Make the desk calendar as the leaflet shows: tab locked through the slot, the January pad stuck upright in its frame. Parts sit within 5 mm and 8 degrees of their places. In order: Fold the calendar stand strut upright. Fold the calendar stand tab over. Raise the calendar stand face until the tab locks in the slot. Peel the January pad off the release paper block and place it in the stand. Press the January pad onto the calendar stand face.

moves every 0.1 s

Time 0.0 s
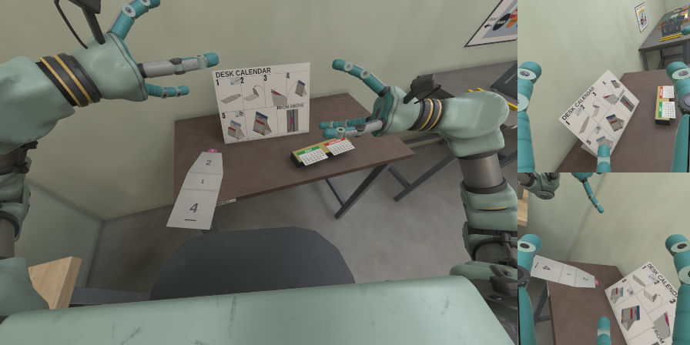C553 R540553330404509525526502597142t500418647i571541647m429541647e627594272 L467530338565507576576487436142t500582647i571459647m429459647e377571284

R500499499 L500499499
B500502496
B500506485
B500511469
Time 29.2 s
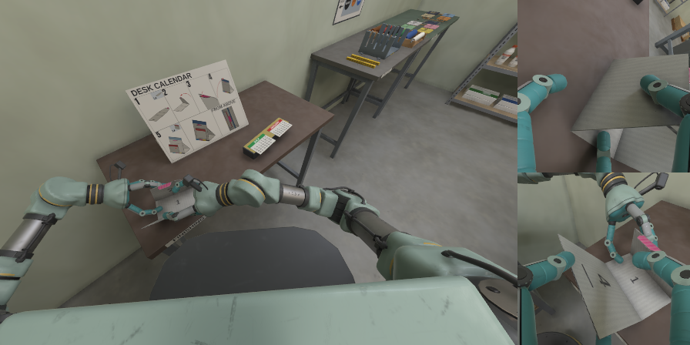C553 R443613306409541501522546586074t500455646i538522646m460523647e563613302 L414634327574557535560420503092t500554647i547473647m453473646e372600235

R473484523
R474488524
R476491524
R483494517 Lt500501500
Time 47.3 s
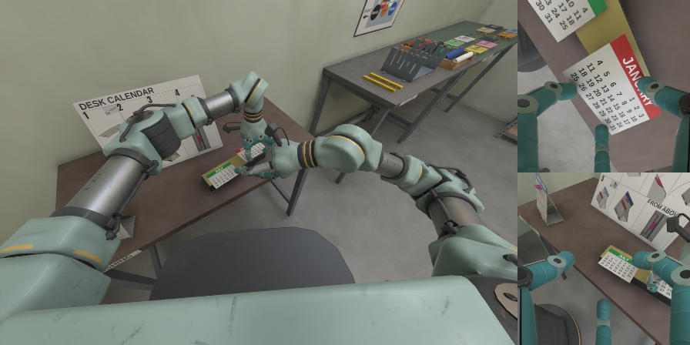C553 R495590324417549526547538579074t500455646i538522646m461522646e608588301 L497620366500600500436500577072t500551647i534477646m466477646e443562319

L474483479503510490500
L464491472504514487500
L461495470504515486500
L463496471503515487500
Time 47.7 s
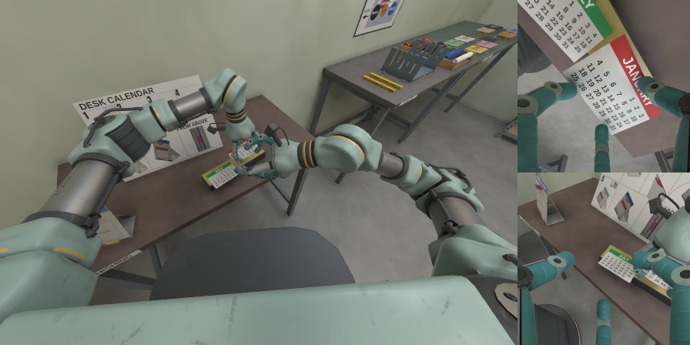C553 R495590324417549526547538579074t500455646i538522646m461522646e608588301 L488616359513599503447504585072t500551647i534477646m466478646e423564316

L467497474503513488500
L474497479502511490500
L481498484502508493500
L489498491501505496500
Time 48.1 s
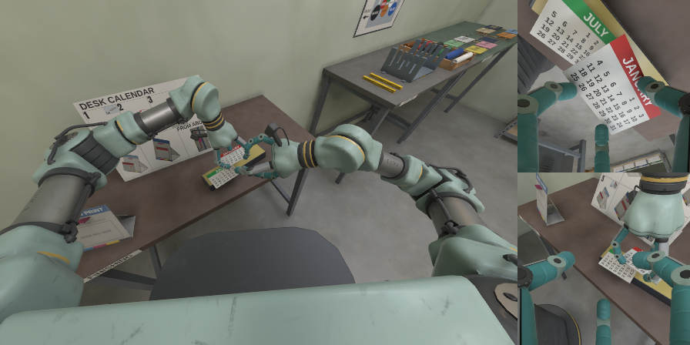C553 R495590324417549526547538579074t500455646i538522646m461522646e608588301 L479615352525597504459507591072t500551647i534477646m466478646e408569309

L495499495
hold
hold
hold
hold
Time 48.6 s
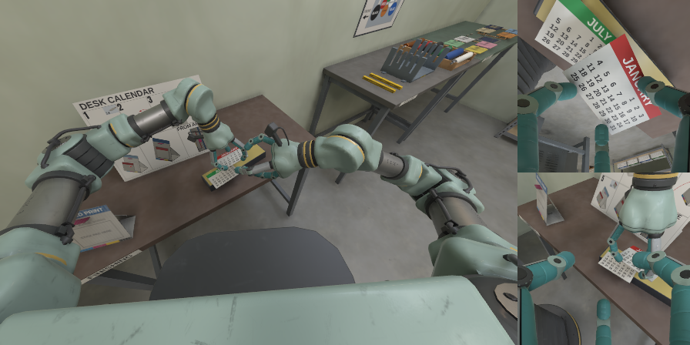C553 R495590324417549526548538579074t500455646i538522646m461522646e608588301 L478615351526596504461507592072t500551647i534477646m466478646e406569308

hold
hold
L501499500
hold
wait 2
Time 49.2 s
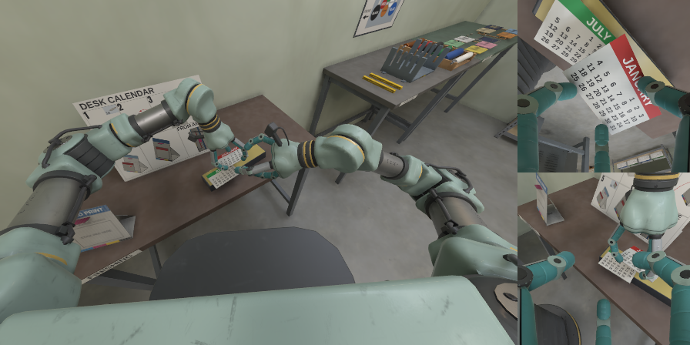C553 R495590324417549526547538579074t500455646i538522646m461522646e608588301 L478615351526596504461507592072t500551647i534477646m466478646e406569308

hold
B499499503
B496497512
B492494526
B488491540
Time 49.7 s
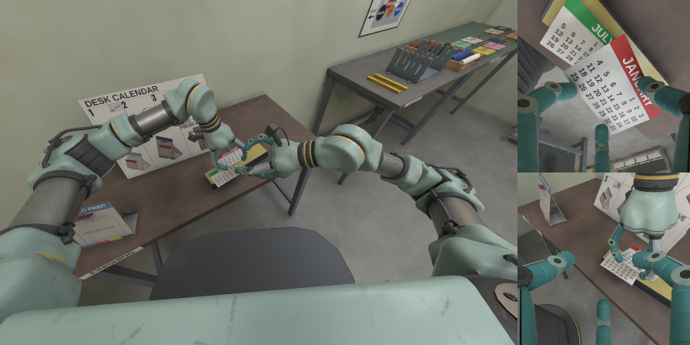C554 R495590323417549526547538579074t500455646i538522646m461522646e608587300 L478615351526596503461507592072t500551647i534477646m466478646e406569307

B484488553
B480486563
B478484572
B477482577
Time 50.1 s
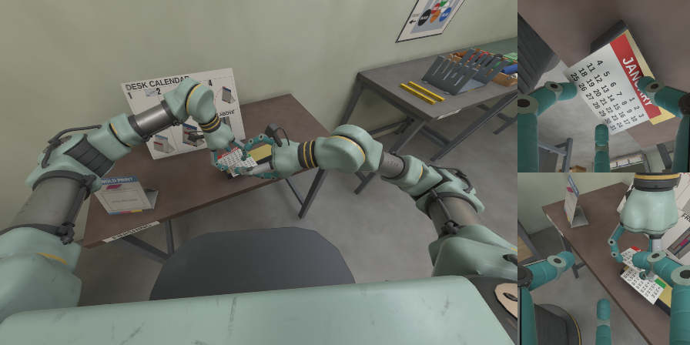C553 R495590323417549526547538579074t500455646i538522646m461522646e608588301 L478615351526596504461507592072t500551647i534477646m466478646e406569308

L500499499 B476481581
B476481581
B476482579
B478483574
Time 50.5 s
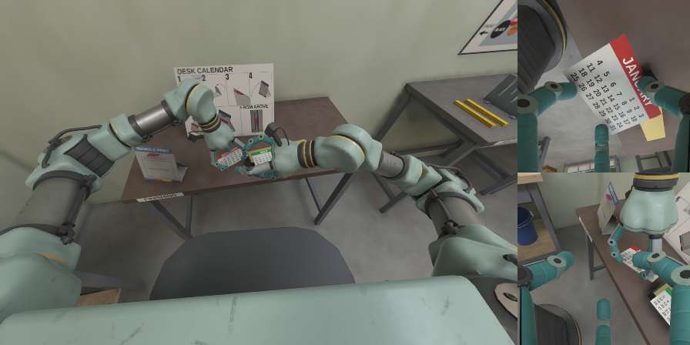C553 R495590324417549526547538579074t500455646i538522646m461522646e608588301 L478615351526596504461507592072t500551647i534477646m466478646e406569308

B480485567
B483487558
B486490546
B490493532
